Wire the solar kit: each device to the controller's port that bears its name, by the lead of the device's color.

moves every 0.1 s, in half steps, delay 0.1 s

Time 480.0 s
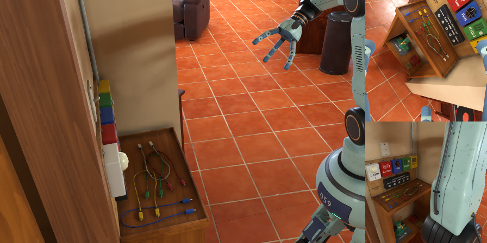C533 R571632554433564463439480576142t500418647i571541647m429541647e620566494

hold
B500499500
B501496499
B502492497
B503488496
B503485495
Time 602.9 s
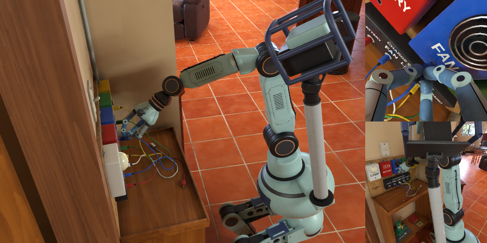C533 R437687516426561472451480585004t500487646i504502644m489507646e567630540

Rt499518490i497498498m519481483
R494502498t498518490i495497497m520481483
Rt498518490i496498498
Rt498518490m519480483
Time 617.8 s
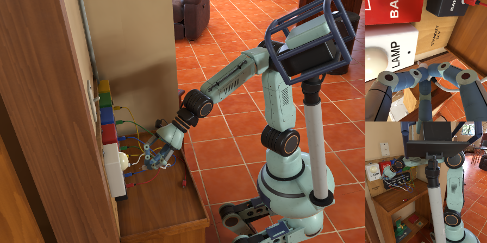C533 R460684468433562458572568485004t500495644i511505645m488505645e571629544

R458516476
R479508492t500503499
Rm525494484
R499500502i475495484
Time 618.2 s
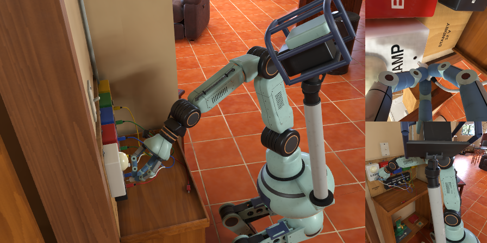C533 R452688461434562457572568486004t500495644i511505646m488505645e562631537

Rt500502499
Rm524494485
hold
hold
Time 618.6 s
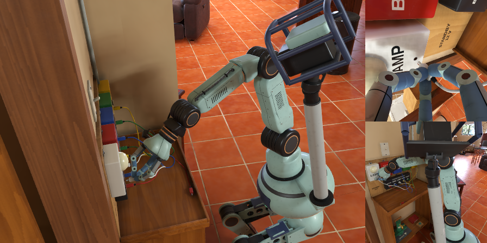C533 R451688461434561457572568486004t500495644i511505645m488505645e562631537

hold
hold
hold
R497500498499504502500t500501500
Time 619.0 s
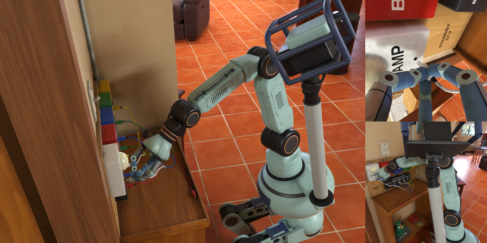C533 R451688461434561457572568486004t500495644i511505645m488505645e562631537

R493498495500506503500m525494484
R492500497
R491500499500502500500
R491500499i474495483
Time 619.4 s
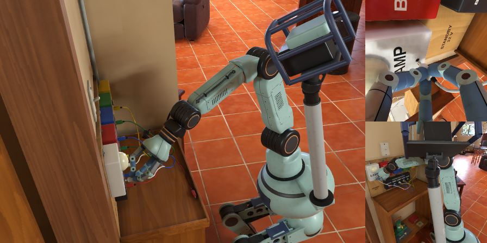C533 R450688461432561459571569484004t500495644i511505645m488505645e562632537

R492500497
R492500497
R490500498i474495484m525494484
hold
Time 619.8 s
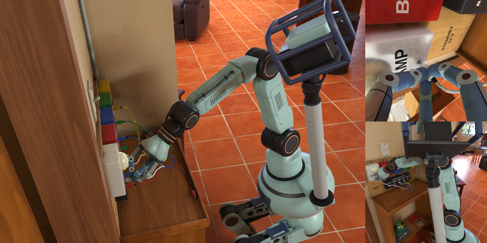C533 R449687461432561459571569484004t500496644i511506645m488506645e561632536

Rm525494484
hold
hold
hold
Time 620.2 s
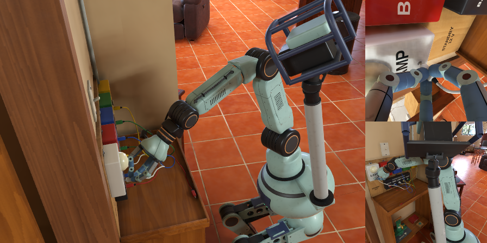C533 R449687461432561459571569484004t500496644i511506645m488507645e560632536

R491502496t500503498i468489475m532489476
R489504495t500504498i467488474m533488475
R487506494i468490477m531489477
R485508494
hold
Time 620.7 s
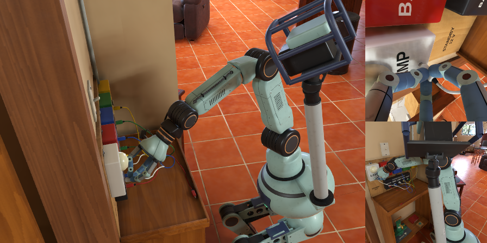C533 R448687461432561459571569484003t500497643i510506645m488507645e560632535

R489506495t500502499i475492484m525491484
R495504497t500501500i491497496m509497496
R501502498t500499500i501500500m499500500
R503500500t500497500i502501500m498501500
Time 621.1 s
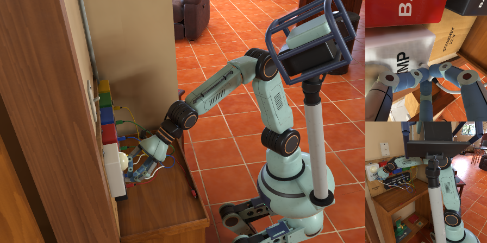C533 R448687461432561459571569484005t500496643i511507646m487507645e560632535

R503500500
R509500501498504506500
R513502502497508515500t500499500
R518502503497508518500
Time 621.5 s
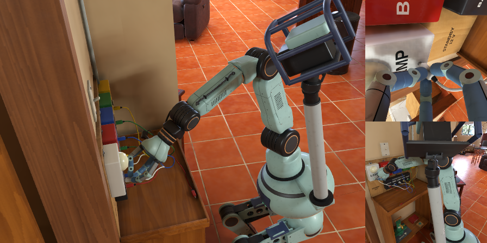C533 R449688461430559460570570483009t500494643i514507646m486508645e561632536

R516502502496506517500
R516500502496508517500t500495501m501500500
R514500500497508515500t500493502
R508500499498504510500t500493503i500500501m501500501
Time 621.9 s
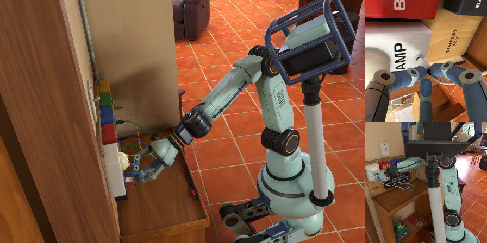C533 R453687461420548463558578476011t500491644i513508646m486508645e564631539

Rt500495502i501500501m500500501
hold
hold
R498502499t500504500i496498500m503498500
R497504498
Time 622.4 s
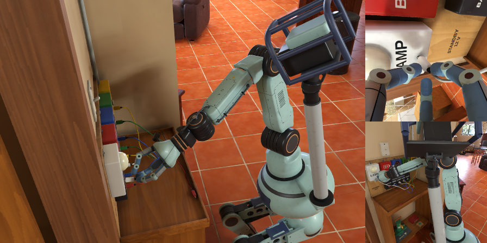C533 R453687461418545464555580475016t500484646i514508646m486508646e565631539

R497506498t500504500i496498500m504498500
Rt500504500i496498500m504498500
R496502499t500504500i496498500m504498500
R491498499t500504500i499500500m504498500
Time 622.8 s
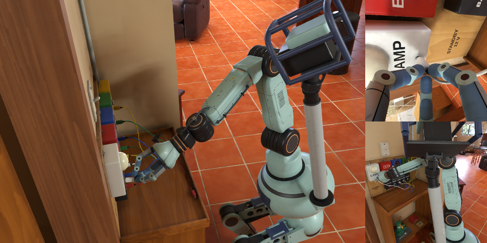C533 R453688461418545464555580475006t500489646i510506647m490506646e564631539

R488494499t500504500i501501499m499500500
R488492499t500504500m499500500
R486492500t500504501
R484492501t500504500i500499500
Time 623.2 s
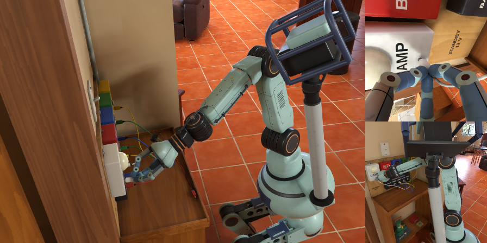C533 R451687461419545464555580475004t500494646i511508647m491507647e564631538

R483494500t500501499i499498499m501497499
R481496499t500504497i493494496m507493496
Rt500504497
hold
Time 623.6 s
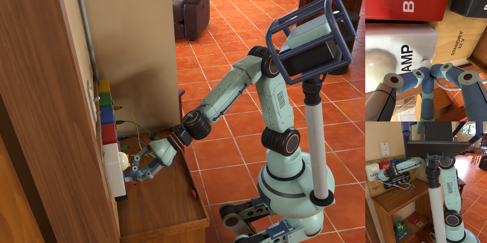C533 R450686461419545463555580475004t500497646i512509646m491508646e563631538

hold
hold
R484504498
R481504499
hold
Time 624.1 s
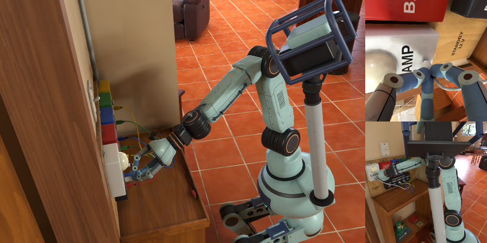C533 R450686461419545463555580475003t500498645i512508646m491508646e563631538

R480504498
hold
hold
hold
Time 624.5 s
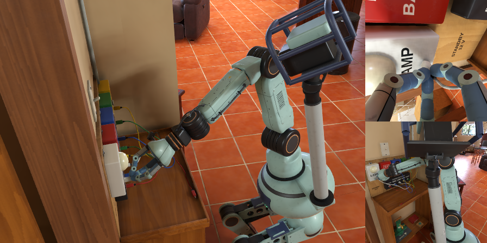C533 R449686461419545463555580476003t500498645i512508646m491508646e563631537

R496500499t500502499i494496498m505495498
R503500502t500501499i498499499m502498499
R508500503t500499500i501501500m499501500
R517498504i501501500
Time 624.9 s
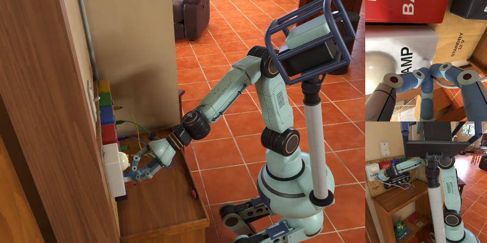C533 R450686461419545463555580475002t500498645i512508646m491507646e563631538

R536492511495502497500t500496500i503502500m497502500
R554484521485508490500t500480501i513507500m487507500
R567478533465526477500t500473501i517509500m483508500
R572478544447544465500i512506500m487506500
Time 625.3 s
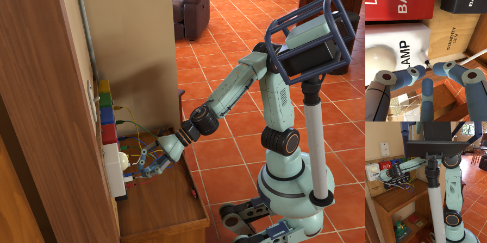C533 R459684465419546464558574466022t500485646i519512646m484512646e569630543

R565484551438552456500i505502500
R551490553437552453500
R540494550436552455500m499500500
R535496551432552457500
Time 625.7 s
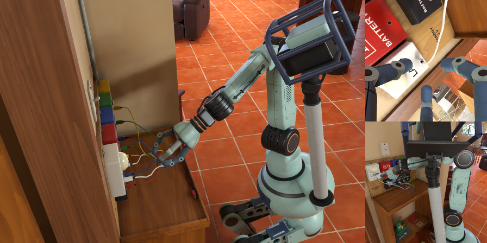C533 R472681476423556470552529420045t500470646i527516646m474516646e580628553

R529498552431552459500
R525498552433552460500
R520500551433554460500
R519502553434556461500
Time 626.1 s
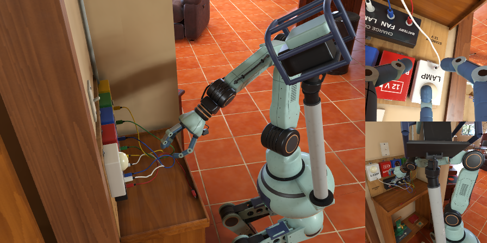C533 R478681486428562469522477405045t500470646i527516646m474516646e590629559

R518504554437558461500
R516506553441560459500
R514510549447560453500
R513514551452560447500
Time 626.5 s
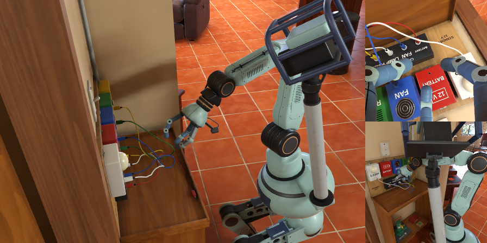C533 R482681497433567468471436428045t500470646i527516646m474516646e600629558

R511522550455558442500
R511528547457556440500
R509536543460554435500
R508546540462550432500
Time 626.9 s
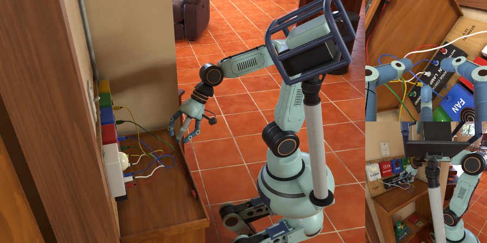C533 R486687509454582467418446482045t500470646i527516646m474516646e601628548

R507560539464546426500
R507574539466540427500
R505594535478528441500
R505606528491514457500
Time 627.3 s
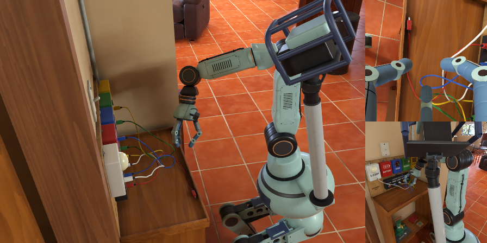C533 R488702517487588454402496520045t500470646i527516646m474516646e584628539

R505604518499504467500
R505594511500502473500
R501576506501502478500
R499550502500500486500
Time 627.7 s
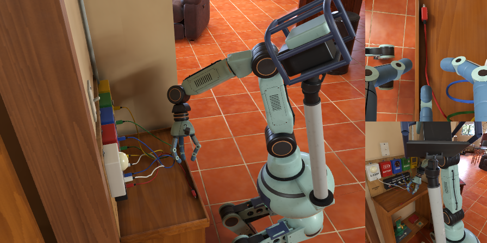C533 R489723520506587451405520524045t500470646i527516646m474516646e565631540

R500526500500500493500
R500508500500500497500
hold
R500500500
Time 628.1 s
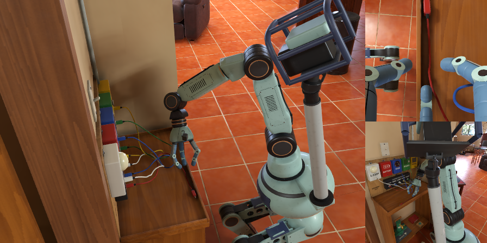C533 R489728520511587451406525524045t500470646i527516646m474516646e558632541

R500502500
R499508504
R497516508
R498520506
R499518502
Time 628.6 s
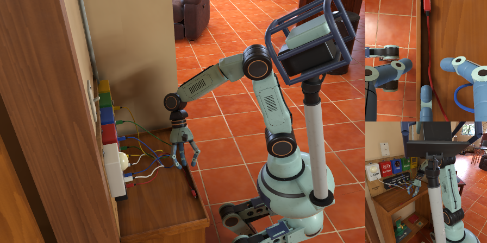C533 R489730521511587451406525524045t500470646i527516646m474516646e557633541

R500512497500498500500
R501508491
R504504481
R506502467
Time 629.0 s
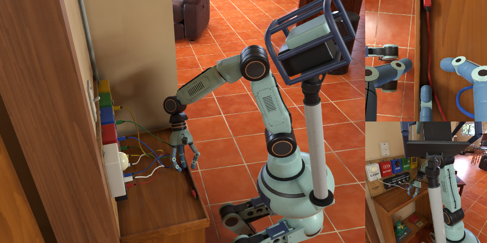C533 R489733521511587451406525523045t500470646i527516646m474516646e556633541

R508500454
R508500444
R505500440
R502500438
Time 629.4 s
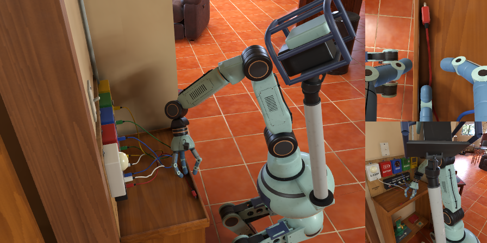C533 R490733511511587452406525523045t500470646i527516646m474516646e557633540

R498500440
R490500444
R483500454
R477500464
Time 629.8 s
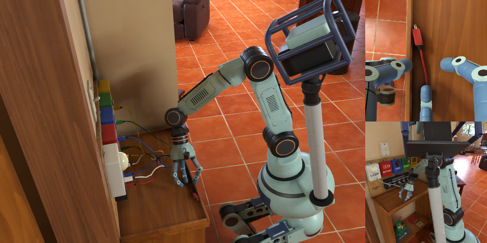C533 R490733498511587452406525523045t500470646i527516646m474516646e556633538

R474500474
R477500481
R484500488
R487498494
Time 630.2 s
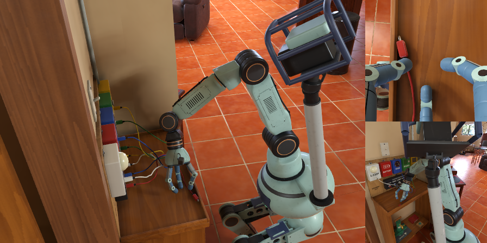C533 R485733492511587451406525523045t500470646i527516646m474516646e551635537

R497498498
R504494501
R510486502
R510478502
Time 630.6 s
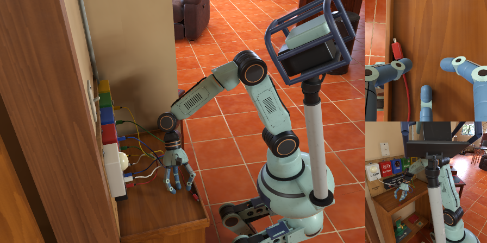C533 R484732491511587451406525523045t500470646i527516646m474516646e551636537

R506476502
R503480500
R500490500
R500496500
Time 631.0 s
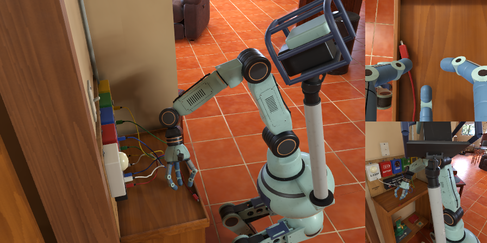C533 R485728492511587451406525523045t500470646i527516646m474516646e554634537

hold
hold
R508502506500492503500t500505500i495497500m504497500
R516506512500476507500t500511500i490494500m510494500
R515506510495448518500t500511500i490494500
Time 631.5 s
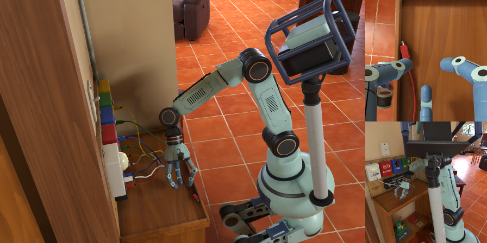C533 R486728492512587452405524521043t500471646i526515646m474515646e555634538

R507504505489422526500t500501500i498499500m501499500
R502502504485408531500t500505498i493496497m507496497
R502502504483408532500t500501500i498499499m502499499
R503504502479408529500t500507498i492495497m508495497
